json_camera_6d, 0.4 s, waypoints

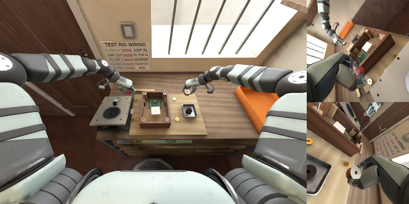R 226 -66 679, 0 56 83, -94 -29 19, 19, tips 13 17 104, 12 61 105, 5 37 56, -8 34 50. L -147 -52 611, -1 57 82, -100 1 -1, 9, tips 14 -23 91, 15 -53 92, 6 -37 55, -8 -35 49. Base. Head 0 55. Camera 636, 0 -57 -82
{"right": {"position": [0.226, -0.066, 0.679], "rotation": [-0.343, 0.778, -0.526, -0.939, -0.286, 0.190], "gripper": 0.019, "thumb": [0.013, 0.017, 0.104], "index": [0.012, 0.061, 0.105], "middle": [0.005, 0.037, 0.056], "ring": [-0.008, 0.034, 0.050]}, "left": {"position": [-0.147, -0.052, 0.611], "rotation": [0.011, 0.820, -0.572, -1.000, 0.006, -0.012], "gripper": 0.009, "thumb": [0.014, -0.023, 0.091], "index": [0.015, -0.053, 0.092], "middle": [0.006, -0.037, 0.055], "ring": [-0.008, -0.035, 0.049]}, "base": [0.000, 0.000, 0.000], "head": [0.002, 0.960]}

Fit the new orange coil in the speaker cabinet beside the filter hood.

{"right": {"position": [0.150, -0.078, 0.641], "rotation": [-0.201, 0.806, -0.557, -0.980, -0.168, 0.110], "gripper": 0.005, "thumb": [0.014, 0.032, 0.101], "index": [0.014, 0.047, 0.102], "middle": [0.005, 0.037, 0.054], "ring": [-0.008, 0.035, 0.048]}, "left": {"position": [-0.147, -0.052, 0.611], "rotation": [0.011, 0.820, -0.573, -1.000, 0.005, -0.012], "gripper": 0.000, "thumb": [0.014, -0.025, 0.090], "index": [0.016, -0.047, 0.089], "middle": [0.006, -0.037, 0.054], "ring": [-0.008, -0.035, 0.049]}, "base": [0.000, 0.000, 0.000], "head": [0.002, 0.959]}
